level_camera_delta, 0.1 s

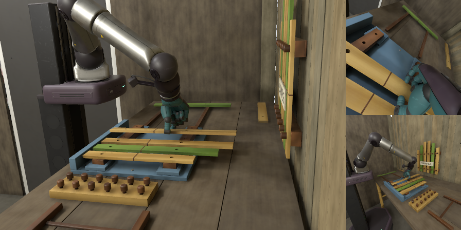R -22 312 945, -3 99 -11, 24 12 96, 19, tips 17 23 107, 18 70 108, 6 45 63, -10 42 56, -22 42 51. Base. Camera 362, -1 26 97, 100 5 0

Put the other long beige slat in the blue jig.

R499501501500500500485t501510497i501489496m500499501r500500501l501500500 B500500500
